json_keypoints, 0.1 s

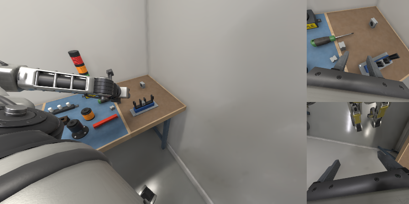R 236 -155 327, 0 0 -100, 0 100 0, 110. L 378 441 115, 59 37 -72, 53 -85 0, 52. Base. Head 35 42. Camera 108 48 468, 61 43 -67, 57 -82 0
{"right": {"points": [235.7, -154.5, 446.8, 235.6, -219.6, 326.8, 235.8, -89.6, 326.7]}, "left": {"points": [307.8, 397.0, 201.9, 397.3, 410.9, 115.3, 359.0, 471.9, 115.4]}, "base": [0.0, 0.0, 0.000], "head": [0.611, 0.732]}

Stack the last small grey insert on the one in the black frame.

{"right": {"points": [235.8, -154.5, 446.7, 235.7, -219.6, 326.8, 235.9, -89.6, 326.7]}, "left": {"points": [303.9, 399.8, 191.3, 386.6, 436.2, 104.5, 333.8, 485.2, 104.6]}}
